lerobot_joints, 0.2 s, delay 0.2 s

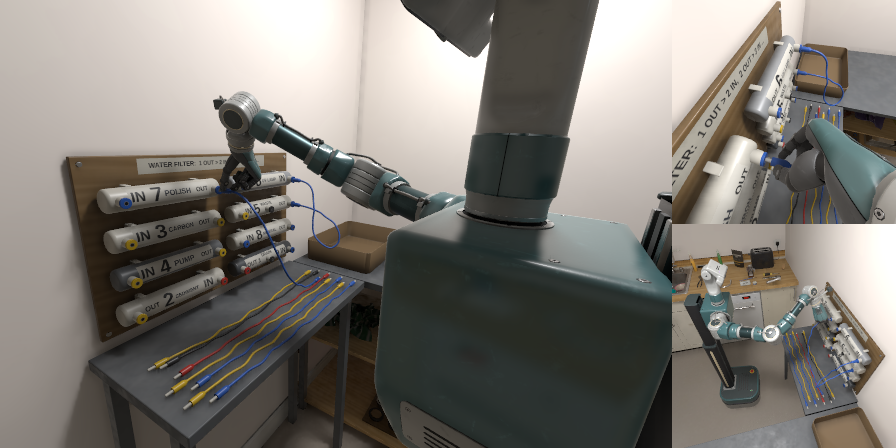R joints 95 24 -64 66 49 -106 129, 724 -148 369, 49 32 -81, 9 -94 -32, 1, tips 15 36 124, 16 60 125, 6 45 64, -10 43 57, -22 42 52. Torso joints 692. Base. Camera 10 314 505, 58 -77 -27, -79 -61 5
{"j1.pos": 95.3, "j2.pos": 23.6, "j3.pos": -64.3, "j4.pos": 66.4, "j5.pos": 49.4, "j6.pos": -105.9, "j7.pos": 129.2, "grip.pos": 1, "thumb_x.pos": 15.0, "thumb_y.pos": 36.0, "thumb_z.pos": 124.1, "index_x.pos": 15.6, "index_y.pos": 59.6, "index_z.pos": 125.5, "middle_x.pos": 6.1, "middle_y.pos": 44.5, "middle_z.pos": 63.5, "ring_x.pos": -10.0, "ring_y.pos": 43.1, "ring_z.pos": 56.9, "little_x.pos": -21.7, "little_y.pos": 41.6, "little_z.pos": 51.8, "t1.pos": 691.9, "forward.pos": 0.0, "left.pos": 0.0, "turn_left.pos": 0.0}

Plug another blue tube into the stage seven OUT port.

{"j1.pos": 95.3, "j2.pos": 23.1, "j3.pos": -64.4, "j4.pos": 65.3, "j5.pos": 49.1, "j6.pos": -105.4, "j7.pos": 128.8, "grip.pos": 0, "thumb_x.pos": 18.0, "thumb_y.pos": 48.4, "thumb_z.pos": 120.9, "index_x.pos": 17.6, "index_y.pos": 46.7, "index_z.pos": 121.5, "middle_x.pos": 6.0, "middle_y.pos": 44.6, "middle_z.pos": 63.5, "ring_x.pos": -10.2, "ring_y.pos": 43.7, "ring_z.pos": 56.4, "little_x.pos": -21.7, "little_y.pos": 41.6, "little_z.pos": 50.8, "t1.pos": 692.0, "forward.pos": 0.1, "left.pos": -0.2, "turn_left.pos": 0.0}
